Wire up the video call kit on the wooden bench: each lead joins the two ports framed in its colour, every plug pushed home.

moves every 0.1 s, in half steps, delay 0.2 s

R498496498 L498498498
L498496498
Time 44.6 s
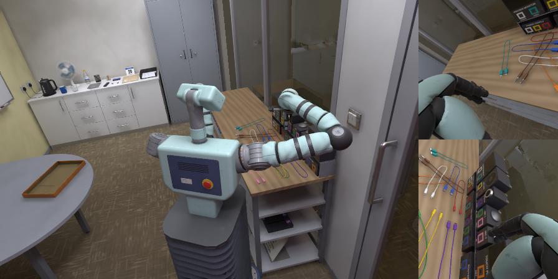C530 R578660547500600500536500593081t513490603i518589604m503590605e602634460 L482665621500600500465500406081t513510603i518411604m503410605e471682561

L496488501504500499500
L499478504510502500500
L500466508517504503500
L502454510525504503500e482498522
L504444511531506504500e476496525
L507434513538508507500e469494532
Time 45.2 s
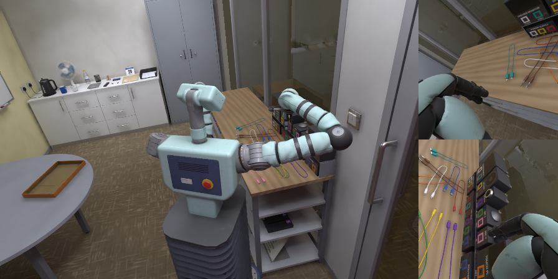C530 R578660547500600500535500593081t513490603i518589604m503590605e602634460 L482661622499600507463506407081t513510603i518411604m503410605e469681564

L511424514545512512500e460492538
L511416514555516520500e449490544
L510410510563522531500e436486551
L511412506567528544500e425482553
L517416503571530554500e414476553
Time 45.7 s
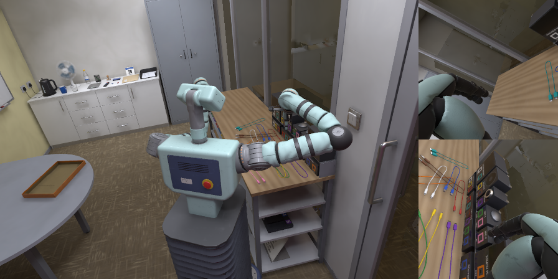C530 R578660547500600500535500593081t513490603i518589604m503590605e602634460 L485642628490588546452536420081t513510603i518411604m503410605e460679573

L524428498575530565500e405472548
L531450492576530577500e396468544
L539478491576532587500e385462538
L538512495573530596500e377458527
L531546500570530601500e371452516
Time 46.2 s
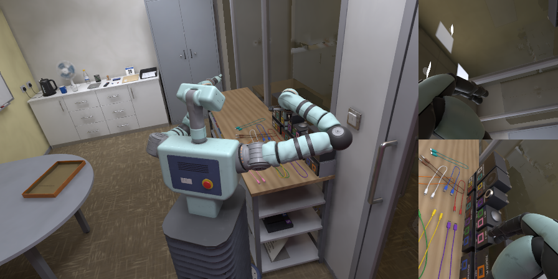C530 R578660547500600500535500594081t513490603i518589604m503590605e602633460 L491620630476527593412535467081t513510603i518411604m503410605e437671586

L517554503571528594500e377444505
L507518497578522567500e400440497
L510480480583526541500e425438492
L515480463583530539500e437442488
L513500453580530546500e448446485
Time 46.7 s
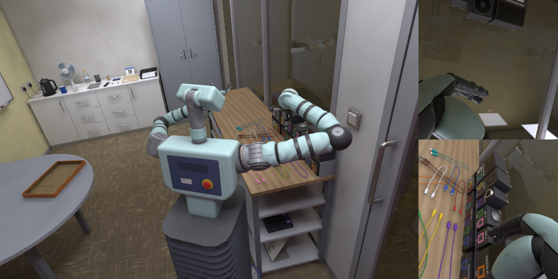C530 R578660547500600500535500594081t513490603i518589604m503590605e602634460 L500624629509449585406466490081t513510603i518411604m503410605e406658590

L509518451574528549500e452442483
L502538455571524554500e460444481
L492550459571522564500e457442476
L480548457578520581500e457422465
L462534460587514593500
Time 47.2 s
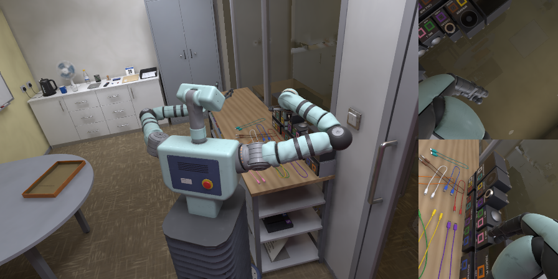C530 R578660547500600500535500593081t513490603i518589604m503590605e602634460 L505626616556421525424439478081t513510603i518411604m503410605e392642585

L436526475585508596500
L410524499577500593500
L389520517570494589500e447450435
R498498498 L373512530558488583500e449462434
L362504534549482576500e451476436
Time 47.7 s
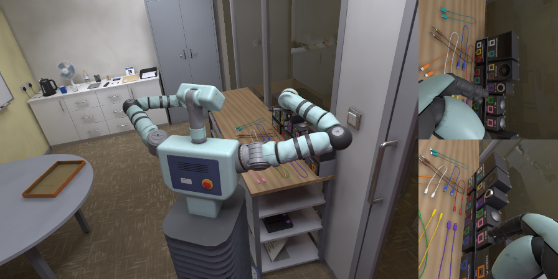C530 R578660547500600500535500594081t513490603i518589604m503590605e602633460 L492640608598493480481432429081t513510603i518411604m503410605e377621571

L358496533539478568500e454490440
L360490524530476560500e457504447
L368488515522474553500e463512454
L379490509517474546500e468516461
L393492502511474539500e472522469
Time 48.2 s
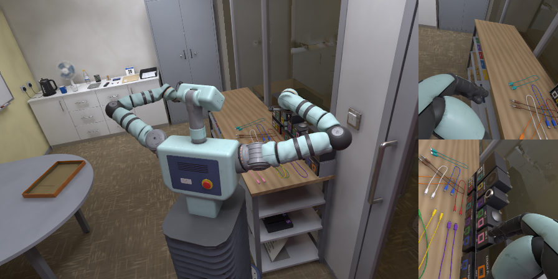C530 R578660547500600500535500594081t513490603i518589604m503590605e602634460 L454644618579561508530472409081t513510603i518411604m503410605e363617553

L406492497508476531500e477524476
L419496493504478524500
L435498490501482518500
L449498489499486514500
L461498489498488511500
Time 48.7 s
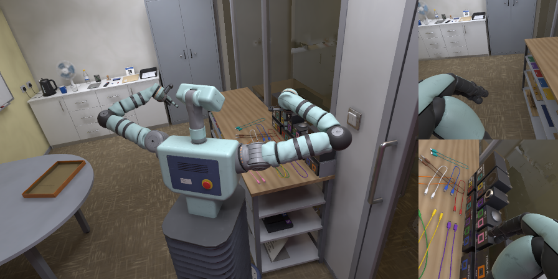C530 R578660547500600500535500594081t513490603i518589604m503590605e602634460 L424644619551581530556495418081t513510603i518411604m503410605e355624544

L472498491500490508500
L482498493
L491498496500498502500e498508502
L497498496e501506504
Le501502504
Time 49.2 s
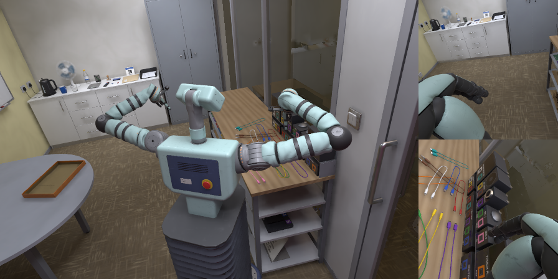C530 R578660547500600500535500593081t513490603i518589604m503590605e602634460 L414644617540585534564500424081t513510603i518411604m503410605e353628542

hold
hold
hold
R502496502502498498500
R504494509505494493500
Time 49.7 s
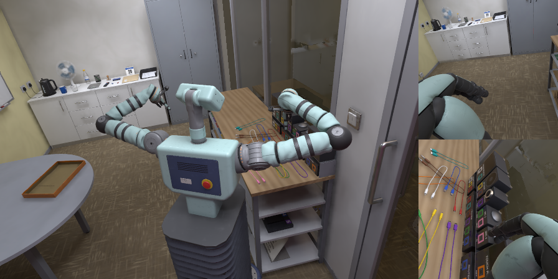C530 R578660547500600500535500594081t513490603i518589604m503590605e602634460 L413645617540585534565500424081t513510603i518411604m503410605e353629542

R507492517510490488500e501504506
R511488526513486481500e499494506
R513484534517480472500e502500510
R514478542520474466500e503504514
R516474550522470457500e503502516
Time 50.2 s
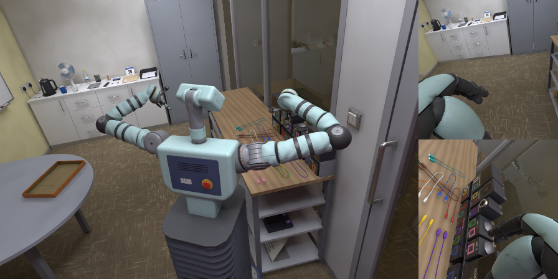C530 R580658552511599508526489596081t513490603i518589604m503590605e602634461 L413644617540585534565500424081t513510603i518411604m503410605e353629542

R513464557525464448500e503502518
R508456562527460438500e502496520
R498448564529456427500e502500524
R487440561529454415500e501498528
R475432560531452405500e501492524
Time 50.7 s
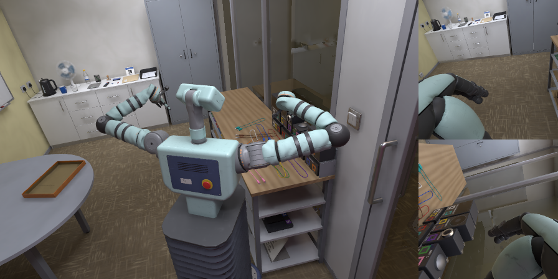C530 R585649569549578539481466592081t513490603i518589604m503590605e603634466 L413644617540585534565500424081t513510603i518411604m503410605e353629542

R457426555531450394500e499486525
R441424546533452382500e497486527
R427426534535454373500e495484527
R412434521536456365500e494478522
R404448508536460359500e493474518
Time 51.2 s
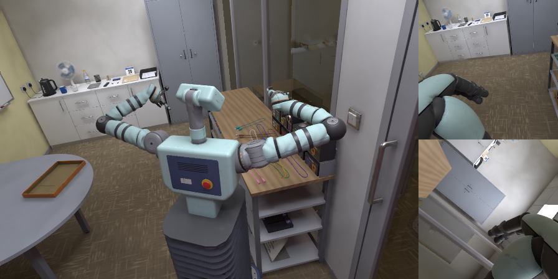C530 R577630585564509576425490565081t513490603i518589604m503590605e603632474 L413644617540585534565500424081t513510603i518411604m503410605e353629542

R399470495540462354500e491474516
R399494484541464352500e490472512
R406518479541466352500e490470510
R422540476540466356500
R442560474537466361500
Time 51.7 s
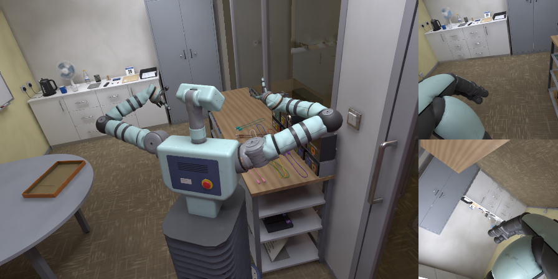C530 R545618586474437573458575551081t513490603i518589604m503590605e601625478 L413644617540585534565500424081t513510603i518411604m503410605e353629542

R467572474534466367500
R489578476529468374500
R510578480525470383500
R527570483520472392500e489478498
R540560484516476401500e487474496
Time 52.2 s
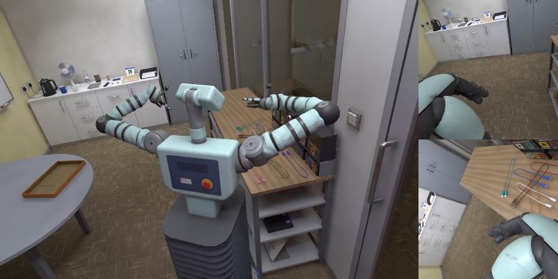C530 R533640579408504539534557575081t513490603i518589604m503590605e598617479 L413644617540585534565500424081t513510603i518411604m503410605e353629542

R546548487512478414500e489478496
R549536491509482427500e491482498
R545526491507486440500e493486495
R539516493503490453500
R529510494502492465500
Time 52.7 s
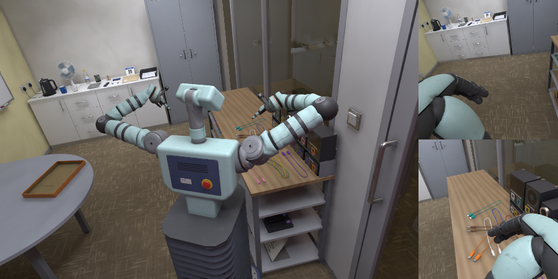C530 R544656576430566526546514588081t513490603i518589604m503590605e595611477 L413644617540585534565500424081t513510603i518411604m503410605e353629542

R516504497501496482500
R506500497500498492500
R500496498500500498500
hold
hold
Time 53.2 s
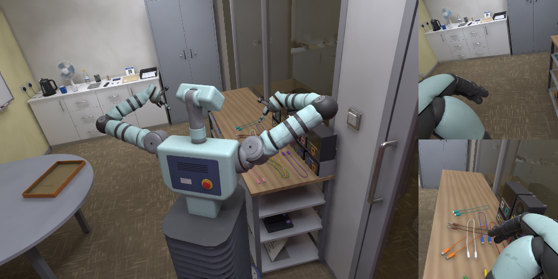C530 R552660575449583524542500591081t513490603i518589604m503590605e594610477 L413644617540585534565500424081t513510603i518411604m503410605e353629542

hold
hold
R499498496
R499496494
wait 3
R502500498 L500500498
R502508498e509524502 L500508498e502502500
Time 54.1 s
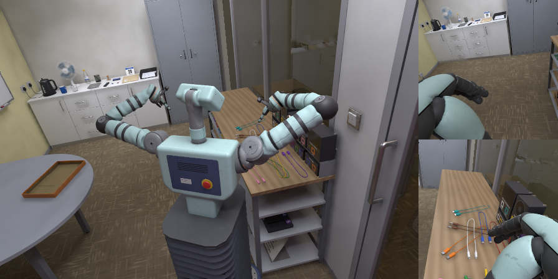C530 R551659575449583524542500591081t513490603i518589604m503590605e594610476 L413644617540585534565500424081t513510603i518411604m503410605e353629542

R500520500e515548505 L500520498e502514502
R500532500e518564507 L502532500498500500500e503532506
R500542500e518570507 L502540502e503540506
R502550500e518572507 L502550500e500542502
R500542500e514562508 L500544498e500540502
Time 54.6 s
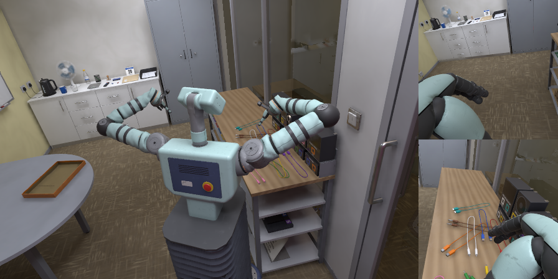C530 R551664575449583523542500591081t513490603i518589604m503590605e597619477 L413650617540585533565500424081t513510603i518411604m503410605e353633542

R499536496498500502500e511554506 L498534498e502538502
R499532496e509552506 L499532496500500500500e503538504
R500534498e509554506 L501534496e503540506
R500534498e509554506 L500534498e503540504
R500532498e509552506 L500532500e503538504
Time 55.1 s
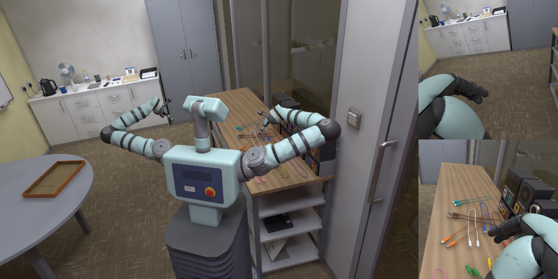C530 R552678575448582523542501591081t513490603i518589604m503590605e601636479 L414663618540586533565499424081t513510603i518411604m503410605e353644543

R500532498e507550507 L500532498e504534501
R500536498e508552509 L499536496e504536499
R500534498e508552509 L500534498e504536501
R500530498e507550507 L500530498e506534501
R500532498e507552507 L500532498e506536499
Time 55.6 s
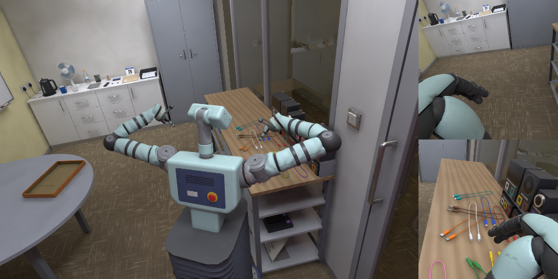C530 R552689575448583523542501591081t513490603i518589604m503590605e603650480 L414674618540586533565499424081t513510603i518411604m503410605e353655542

R500534498e508554509 L500534498e506536497
R499532496e507552507 L499532496e507534497
R497530496e507550507 L499530496e509530492
R499532496e508554509 L499532496e510528488
R499532496e507556507 L499532496e513526483
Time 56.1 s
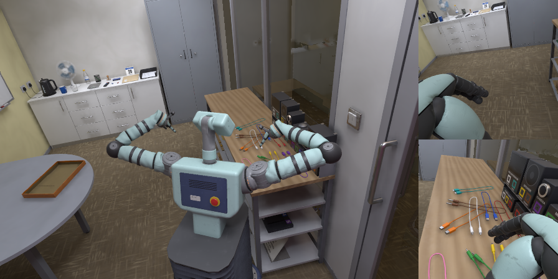C530 R552698575448583523542501591081t513490603i518589604m503590605e606665482 L414684618540586533565499424081t513510603i518411604m503410605e354665541

R499526496502500500500e507554507 L497524494e515526481
R499512496e505548507 L497512494502500500500e516518479
R497500494e503526506 L499500492e516496477
Le510488488
R499496494502498500500
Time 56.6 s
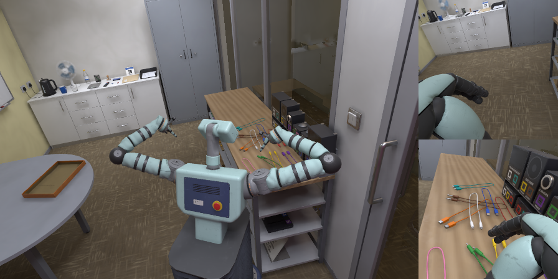C530 R552706575449583523542501591081t513490603i518589604m503590605e607679483 L413691617539585534565500424081t513510603i518411604m503410605e358672535

hold
hold
hold
R500500500m500497500
Ri498500500m500480498
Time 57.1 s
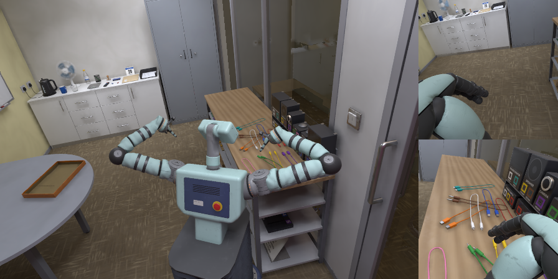C530 R551705574449582524542500591081t513490603i518589604m503590605e607680482 L413690617540585534565500424081t513510603i518411604m503410605e359670532

Ri496500500m500457483
Ri496500500m502454463
Ri497500500m502471463
Rm502489478
hold
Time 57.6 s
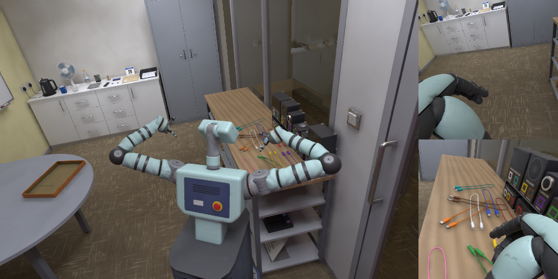C530 R551705574449582524542500591063t513490603i514589604m504542579e607680482 L413690617540585534565500424081t513510603i518411604m503410605e359671532

Rm500499495
Rt500501500i500499500m500500496
Rt500504501i500496501
Rt500505501i500494501
Rt500506502i500494502
Rt500516502i500484502m500500498
